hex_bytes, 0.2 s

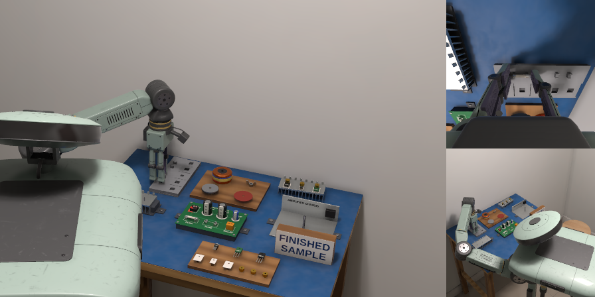R -139 1116 1875, 1 100 0, 31 0 95, 40. Base. Camera 1157, 2 48 88, 100 -4 0

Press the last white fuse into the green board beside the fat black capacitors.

800800800800800800FFF800800800
